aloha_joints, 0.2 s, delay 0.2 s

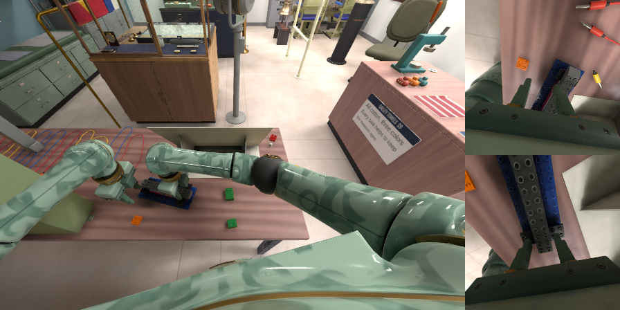R joints 58 -12 -75 62 83 -111 42, 419 113 65, 1 0 -100, 89 -45 1, 44. L joints 42 47 -49 107 99 -120 -20, 424 270 103, -1 1 -100, 96 -28 -1, 44. Torso joints 383. Base. Camera 124 -17 613, 60 -14 -79, -23 -97 0
[0.740, 0.823, -0.860, 1.865, 1.723, -2.092, -0.354, 0.40, 1.010, -0.210, -1.313, 1.091, 1.449, -1.929, 0.732, 0.40, 0.383, 0.000, 0.000, 0.000]

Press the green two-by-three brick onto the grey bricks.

[0.747, 0.788, -0.881, 1.872, 1.715, -2.109, -0.421, 0.43, 1.021, 0.031, -1.313, 1.508, 1.646, -2.129, 0.802, 0.46, 0.383, 0.000, 0.000, 0.000]
